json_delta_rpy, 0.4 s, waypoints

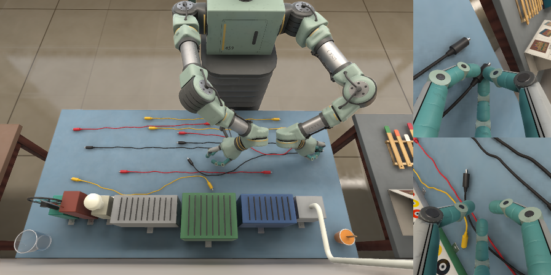R 484 -111 52, 5 -68 -73, -5 73 -68, 23, tips 0 -20 146, 17 10 146, -17 10 146. L 448 358 38, -4 78 -62, -3 62 78, 8, tips 0 10 145, 12 -4 145, -12 -4 145. Base. Camera 855 -143 1007, -44 1 -90, 0 100 1

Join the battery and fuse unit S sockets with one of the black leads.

{"right": {"position": {"x": 0.2, "y": 0.2, "z": -0.3}, "thumb": {"thumb_x": 0.0, "thumb_y": 0.1, "thumb_z": 0.0}, "index": {"index_x": 0.1, "index_y": -0.1, "index_z": 0.7}, "middle": {"middle_x": -0.1, "middle_y": -0.2, "middle_z": 0.8}}, "left": {"position": {"x": -2.0, "y": 33.2, "z": 0.5}, "grip": 0.00, "thumb": {"thumb_x": 0.0, "thumb_y": -3.2, "thumb_z": -2.0}, "index": {"index_x": -10.4, "index_y": 2.7, "index_z": -4.9}, "middle": {"middle_x": 11.0, "middle_y": 3.0, "middle_z": -5.0}}, "base": {"forward": 0.1, "left": 0.0, "turn_left": 0.0}}
